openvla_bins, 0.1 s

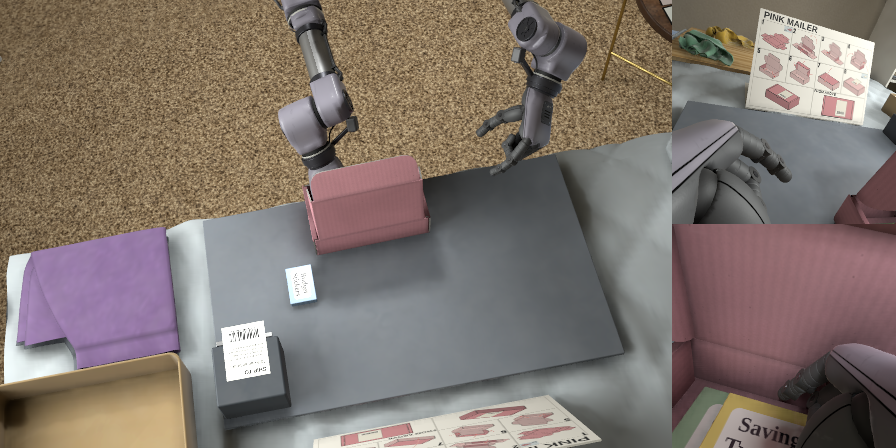R 53 -27 1695, 48 37 80, 9 88 -46, 62, tips 15 -6 124, 25 98 127, 5 44 73, -11 41 65, -27 38 59. L 287 -135 1618, -69 48 54, -27 -86 43, 50, tips 15 -2 124, 24 -91 126, 5 -43 75, -11 -40 66, -27 -38 60. Base. Camera 2216, -9 -48 -87

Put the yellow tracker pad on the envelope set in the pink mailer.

127 123 120 128 128 128 168 128 128 128 128 128 128 128 128 129 128 128 128 128 128 128 128 128 128 128 128 128 133 128 128 128 128 128 128 128 128 128 128 128 128 128 128 128 128 128 128
